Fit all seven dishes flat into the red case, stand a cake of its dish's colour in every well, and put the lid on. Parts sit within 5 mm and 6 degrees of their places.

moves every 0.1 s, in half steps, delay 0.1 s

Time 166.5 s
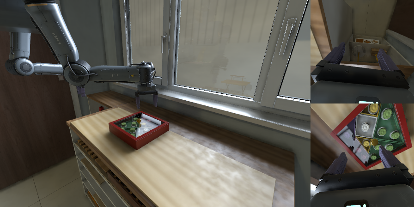C520 R486579439500600500407500464094e417523399 L342589532500600500433500574094e309523449

hold
hold
hold
hold
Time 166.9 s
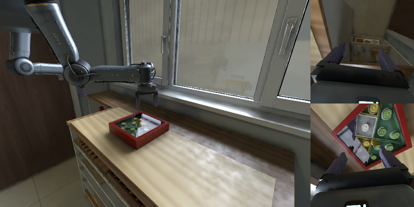C520 R486579439500600500407500464094e417523399 L342589532500600500433500574094e310523449

hold
hold
hold
hold
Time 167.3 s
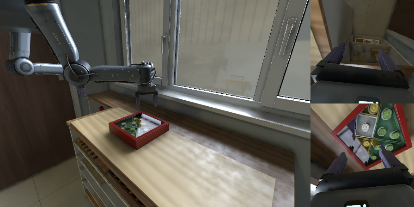C520 R486579439500600500407500464094e417523399 L342589532500600500433500574094e310523449

done
